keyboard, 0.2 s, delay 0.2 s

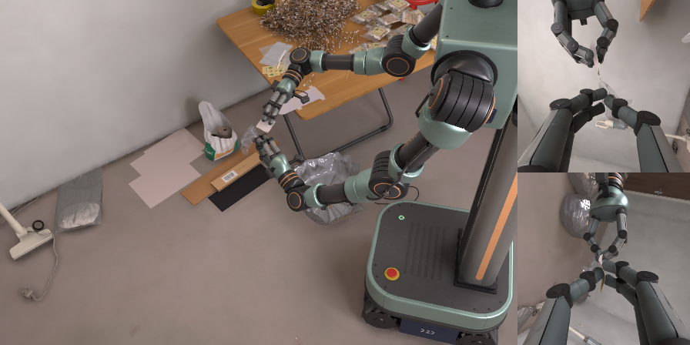R -84 1152 1228, -50 29 -82, 11 -92 -39, 0, tips 0 -8 145, 12 6 145, -12 6 145. L -117 1174 1163, -52 -24 82, -23 96 13, 0, tips 0 9 146, 12 -3 144, -12 -3 143. Camera 1853, -7 75 66, 100 10 0

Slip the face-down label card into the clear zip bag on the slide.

R> a3 f1 s2 e1 j1
